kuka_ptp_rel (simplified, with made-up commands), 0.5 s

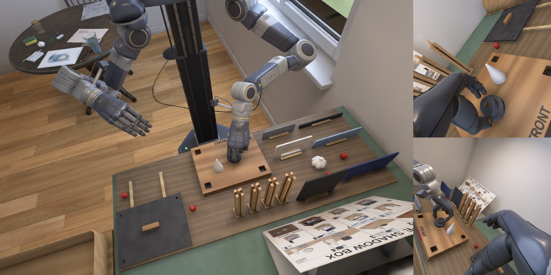R joints 77 47 -42 110 91 -94 -17, 411 -275 1157, 13 39 -91, 78 53 34, 96, tips 15 -12 123, 21 106 124, 4 106 125, -13 107 122, -28 104 102. L joints 34 59 -93 97 37 -61 39, 493 22 944, 0 0 -100, -86 51 0, 42, tips 15 -19 124, 24 -75 125, 6 -76 125, -10 -43 56, -22 -42 51. Torso joints 666. Base. Camera 953 -127 1708, -59 7 -80, 27 95 -12

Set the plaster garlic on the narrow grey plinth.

R: PTP_REL {A1 0.04, A2 -0.14, A3 -0.08, A4 -0.01, A5 -0.09, A6 0.02, A7 -0.12}
L: PTP_REL {A1 10.18, A2 7.73, A3 5.93, A4 -0.10, A5 18.67, A6 0.56, A7 -19.39}
L: GRIP(68.1)
L: SET_thumb({thumb_x -0.1, thumb_y 7.7, thumb_z 0.0})
L: SET_index({index_x -0.1, index_y -7.6, index_z -0.1})
L: SET_middle({middle_x 0.0, middle_y -7.6, middle_z 0.0})
L: SET_ring({ring_x 0.1, ring_y 1.1, ring_z 5.2})
L: SET_little({little_x -0.1, little_y 1.9, little_z 6.1})
